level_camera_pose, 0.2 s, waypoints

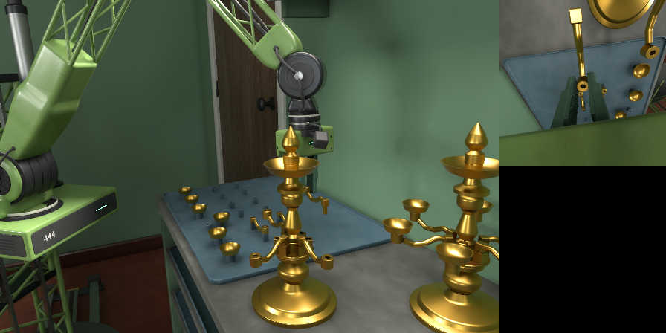R 106 266 760, 1 100 -3, -88 0 -47, 17. Base. Camera 1170, -1 25 97, 100 5 0
R526567440501600497412500453017 B500500500

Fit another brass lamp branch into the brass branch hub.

R529564434500600498401500488007
